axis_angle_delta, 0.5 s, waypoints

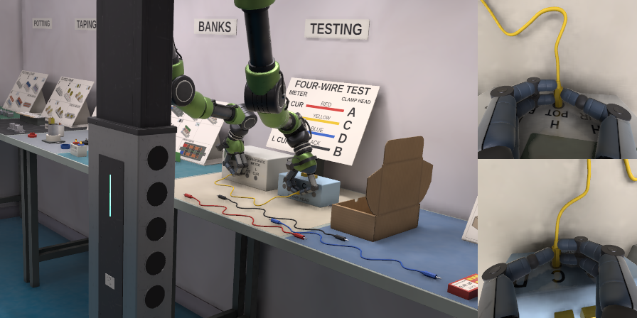R 520 -45 32, 0 14 -99, -10 98 14, 5, tips 0 -13 126, 12 9 130, -12 9 130. L 522 274 33, -2 -14 -99, 10 98 -14, 5, tips 0 13 127, 12 -9 130, -12 -9 130. Base. Camera -957 -1302 528, 67 71 -19, 73 -68 5

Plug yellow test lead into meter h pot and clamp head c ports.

right position: -2.1 -0.5 3.2; rotation: -0.15 0.66 0.73 0.1; gripper: 2.2; thumb: 0.0 -0.7 0.4; index: 0.0 1.0 0.1; middle: 0.0 1.0 0.1
left position: -2.0 -0.1 3.3; rotation: 0.94 -0.34 -0.03 0.2; gripper: 2.1; thumb: 0.0 0.7 0.2; index: 0.0 -1.0 0.0; middle: 0.0 -0.9 0.0
base: 0.0 0.0 0.0
